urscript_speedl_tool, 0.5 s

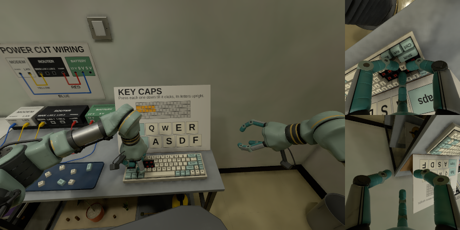R 283 405 381, -44 71 55, -84 -54 2, 56, tips 0 -36 147, 31 18 147, -31 18 146. L -138 503 329, 0 100 -1, -100 0 -6, 18, tips 0 17 132, 15 -9 132, -15 -9 133. Base. Camera 534, 0 60 80, 100 0 0

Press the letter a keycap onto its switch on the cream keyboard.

speedl(in_tool([0.000, 0.000, 0.000, 0.00, 0.00, 0.00]), a=5) # right
rq_move(155) # right
set_thumb([0.000, 0.000, 0.000]) # right
set_index([0.000, 0.000, 0.000]) # right
set_middle([0.000, 0.000, 0.000]) # right
speedl(in_tool([-0.002, 0.001, 0.003, 0.00, 0.00, 0.00]), a=5) # left
rq_move(255) # left
set_thumb([0.000, -0.013, 0.002]) # left
set_index([-0.013, 0.008, 0.000]) # left
set_middle([0.012, 0.008, 0.000]) # left
set_base([0.000, 0.000, 0.000])
